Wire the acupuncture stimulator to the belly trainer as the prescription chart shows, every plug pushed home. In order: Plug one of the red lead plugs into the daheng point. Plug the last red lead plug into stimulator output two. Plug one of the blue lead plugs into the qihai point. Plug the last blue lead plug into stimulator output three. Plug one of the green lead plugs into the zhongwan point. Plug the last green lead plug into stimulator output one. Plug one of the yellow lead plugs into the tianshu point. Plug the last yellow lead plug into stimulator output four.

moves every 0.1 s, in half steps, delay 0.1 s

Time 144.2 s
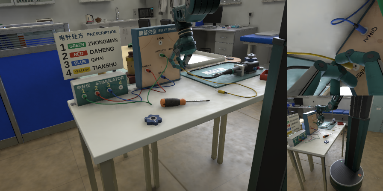C522 R539565483487596526456471585016t500530606i508505637m491505637e544491419

R497502505496500499500
hold
hold
hold
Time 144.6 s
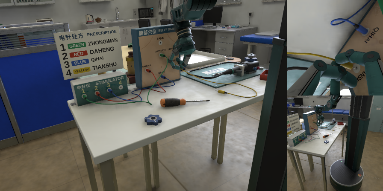C522 R539565484487596524456473586016t500530606i508505637m491505637e543489421

hold
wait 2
R502500500
hold
hold
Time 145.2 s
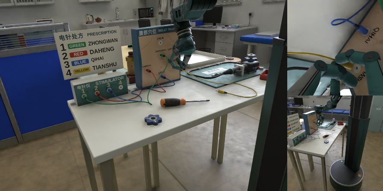C522 R539565484487596524456473586016t500530606i508505637m491505637e543489421

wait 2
R498500502
R497502505
R495502507
R497498507
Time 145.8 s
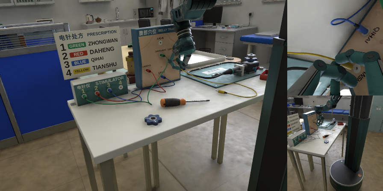C522 R539565484487596524456473586016t500529606i508505637m491505637e543488422

R497496507
R497494505
hold
R499496504502500500500
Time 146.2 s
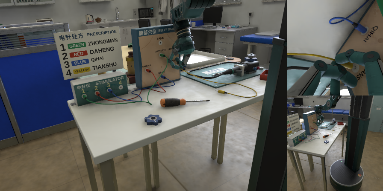C522 R539564485487596524456473586016t500530606i508505637m491505637e543488423

hold
R497498503
hold
hold
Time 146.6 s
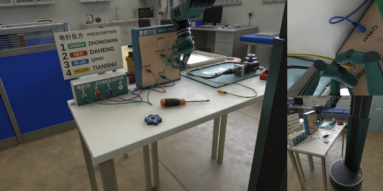C522 R538564485488596524456473586016t500530606i508505637m491505637e543488422

hold
hold
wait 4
R499500504
hold
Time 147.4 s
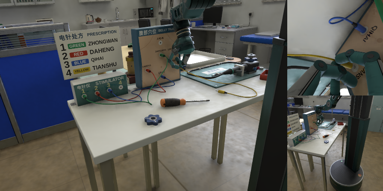C522 R538564485488596524456473586016t500530606i508505637m491505637e543488423

hold
R498498502
hold
hold
hold
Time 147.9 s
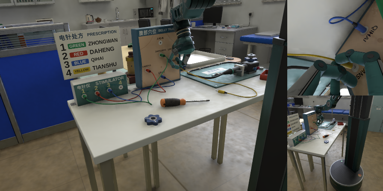C522 R539565485488596524456473586016t500529606i508505637m491505637e543488423

hold
hold
hold
hold
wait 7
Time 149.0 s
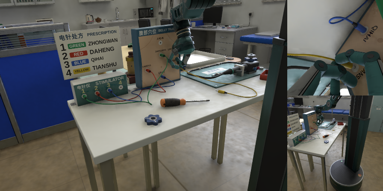C522 R539565485488596524456473586016t500530606i508505637m491505637e543488423

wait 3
R499496504502500502500
R497492505505500503500
R497490505509500504500
R495490507509500504500
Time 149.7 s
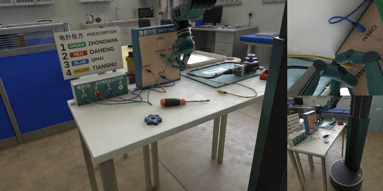C522 R538564485487596526457471585016t500530606i508505637m491505637e543489422

R496494509509500504500
R494494510509500504500
hold
R496496509
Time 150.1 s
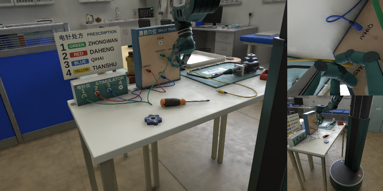C522 R538563485484594531458465584016t500530606i508504637m491505637e544491418

hold
hold
hold
R494498510
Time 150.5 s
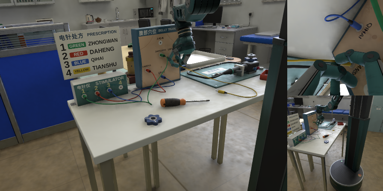C522 R538563486484594531458465583016t500530606i508504637m491505637e544492418

R491496516
R491496523
R488496527
R483496534t500500498
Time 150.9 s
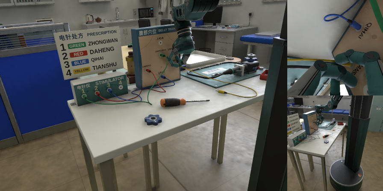C522 R538563487484594530458466584015t500529606i508504636m491505637e543490420

R480494539
R483494534t500499498
R486494532
R494494518
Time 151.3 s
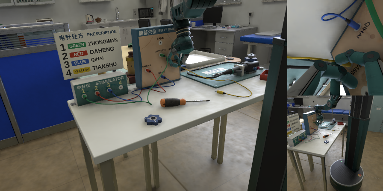C522 R537563488484594530458466584015t500529604i508504636m492505636e543488422

R499494506t500500501
R501496504
hold
hold
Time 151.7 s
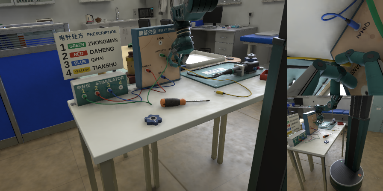C522 R537563487484594531458465583015t500529605i508504636m491505637e543491419

Rt500490515i498499500m502499500
R501494506t500463530i504502500m497502500
R503484505502500502500t500459527i510506499m491505499
R509470504505500503500t500464516i513508498m488507498
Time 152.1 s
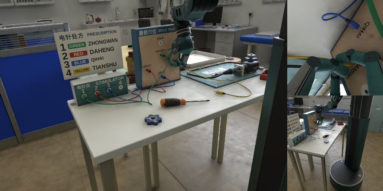C522 R537562487484594531457465583005t500509626i510506638m490506638e543490419

R524456487511500506500t500476507i512507498m492505499
R536456459514500507500i505503500m496502500
R549470434516498509500i500500501
R558488420516496509500i497498501
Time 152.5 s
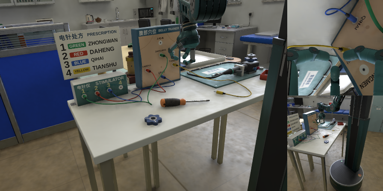C522 R542554484480590539459456580030t500479636i522513636m480511636e546496411

R564508418512492508500
R568520426509486504500
R569530432505482503500m501500500
R569534434504482501500
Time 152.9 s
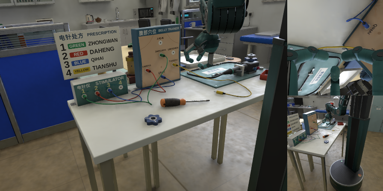C522 R557557466471585544454448572028t500478636i519511637m481511636e552505389

R567536434502484502500
R567538434502484500500
R563540435502488500500
R560542438500490500500
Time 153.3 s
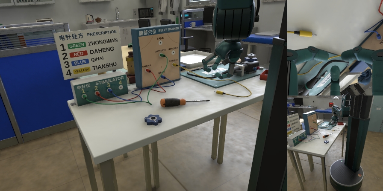C522 R569563454466584542448446566027t500478636i519511637m481511636e553506382

R548538448
R537530461500498498500
R520518477
hold
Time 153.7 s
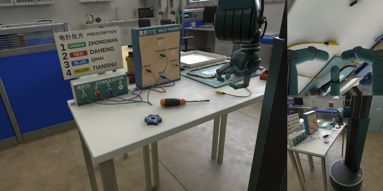C522 R579571444464584541446446564027t500478636i519511637m481511636e553507376

hold
hold
hold
hold
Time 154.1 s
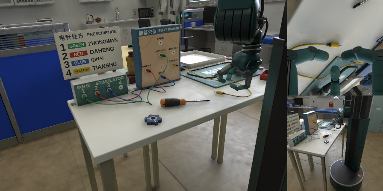C522 R579571444465584541445446564027t500478636i519511637m481511636e553507376

R500498502
hold
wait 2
Rt500509508
Rt500509507
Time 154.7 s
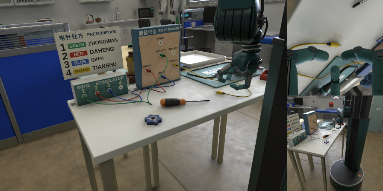C522 R579571444465584541445446564026t500479638i519511637m481511636e553507377

Rt500516498
Rt500522488
Rt500521487
Rt500520485
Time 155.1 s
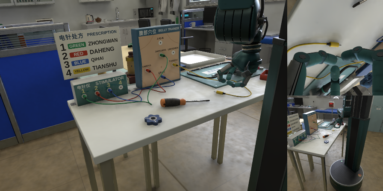C522 R579571444465584541445446564014t500503632i519511637m481511636e553507377

Rt500518483
Rt500516483
Rt500514484
Rt500510489
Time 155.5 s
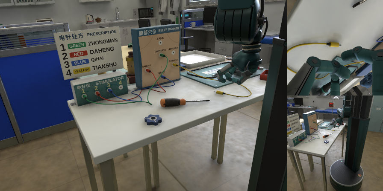C522 R579571444465584541445446564028t500524612i519511637m481511636e553507377

hold
hold
R498524500500498500500
R496548501
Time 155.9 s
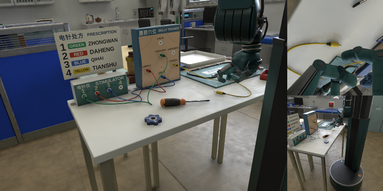C522 R579572444465584541445446564032t500530606i519511637m481511636e553507377

R496556501500498500500
R498552500
R498540500t500500499
R498528500
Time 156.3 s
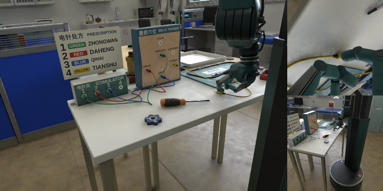C522 R578583444464584541445446563032t500530606i519511637m481511636e554507379

R500514500
hold
Rt500500501
hold
Rt500500501
hold
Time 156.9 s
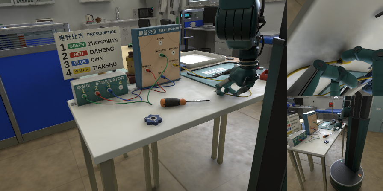C522 R578585444464584541445446563032t500530606i519511637m481511636e554507379

Ri493496502m507496502
Rt500500499i491495500m508495501
Rt500500498i491495498m509495499
Ri490494496m510494496
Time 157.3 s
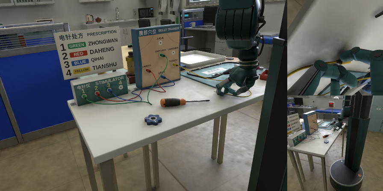C522 R578584444464584541445446563024t500530606i513508638m487508638e554507379

Ri490494496m510494496
Rt500500501i490494495m510494495
Ri490494494m511494494
Rt500500502i490494494
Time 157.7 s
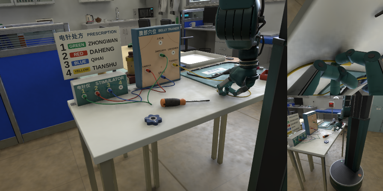C522 R578584444464584541445446563016t500530605i508505637m491505637e554507379

hold
hold
R498486500500498500500t500499498
R495464503
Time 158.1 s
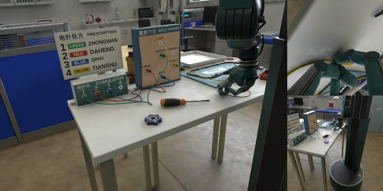C522 R578584444465584541445446563016t500530607i508505637m492505637e554507379

R487438513500494500500
R477424517500490502500
R463416529503484503500
R447418538505476505500
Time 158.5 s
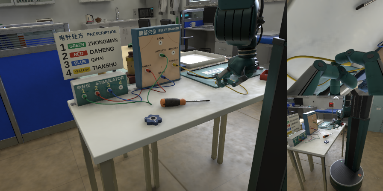C522 R575571447462584539441446560015t500529604i508505638m492505638e553507378

R433428548506468507500
R421440550504466507500
R411450540504468507500
R403458525504472507500
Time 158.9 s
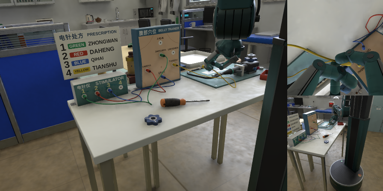C522 R560557456451581532432442545015t500529605i508505638m492505638e553506384

R397468504504478507500
R393474489503484505500
R393482470503492505500
R396486464
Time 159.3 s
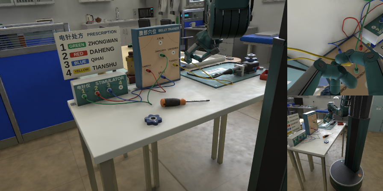C522 R538550456444579526429439533015t500529604i508505638m492505638e549507381

R396496457501502504500
R395502460500506502500
R395514462500514500500
R396522466498520500500
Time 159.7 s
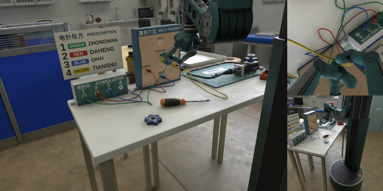C522 R516549448444578529430437535015t500529604i508505638m492505638e546507373

R399536469498528498500
R403544476497532497500
R410552483495536495500
R418554489492538493500
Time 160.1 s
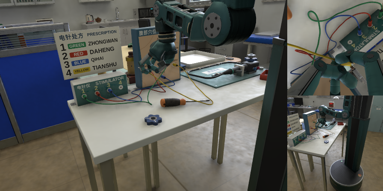C522 R496557442453580538437440549015t500529605i508505637m492505638e544507373

R428554497490538494500
R436552508490536492500
R451550519488534490500
R463546529486530491500
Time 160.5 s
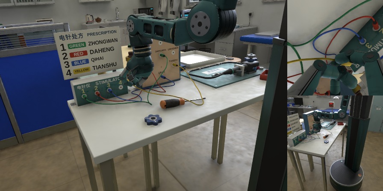C522 R482569442469585543450447568015t500529604i508505638m492505638e534505382

R475540534487522495500
R481532533491514496500
R490518521496508499500
hold
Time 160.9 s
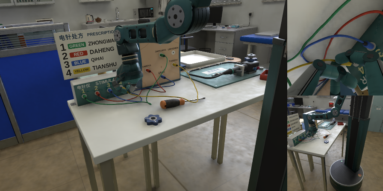C522 R477577449479589540458455579015t500529605i508505637m492505638e525501392

hold
hold
hold
R500502500
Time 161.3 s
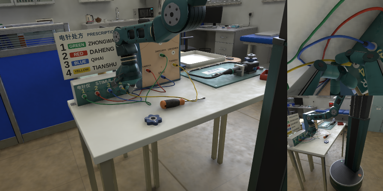C522 R477577449479589540459455579015t500529604i508505637m492505638e525501392

R499502504500498500500
R498502511
R495500515500496500500
R495500513
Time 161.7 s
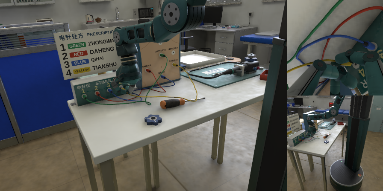C522 R476577450479589540458454579015t500529604i508505637m492505638e524500394

R496500509
R496500509
R495498507
R497496507
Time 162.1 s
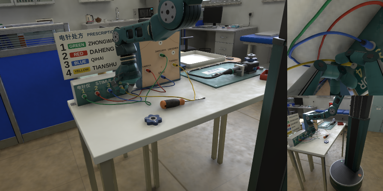C522 R475577452478589540457455578015t500529605i508505637m492505638e522499396

R495494507
R494494511
R492494512
hold
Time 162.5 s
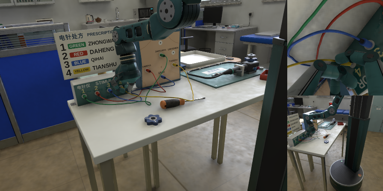C522 R475577453478589539457455578015t500529604i508505637m492505638e522499397

Rt500501501
Rt500501502
R497498505
R496496509
